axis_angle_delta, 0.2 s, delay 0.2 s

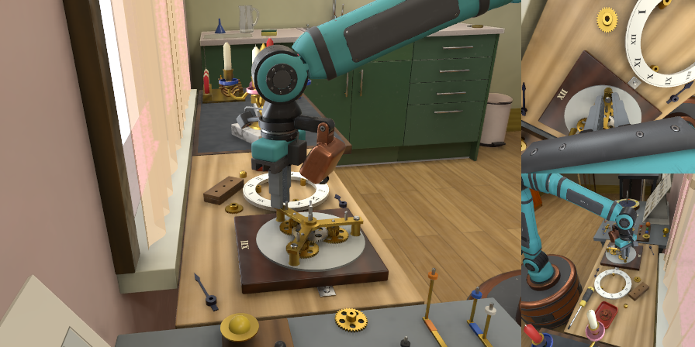R 700 213 68, 0 0 -100, -29 -96 0, 15. Camera 548 897 417, 24 -89 -39, -97 -25 -3

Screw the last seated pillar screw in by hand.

position: 0.1 0.0 0.9
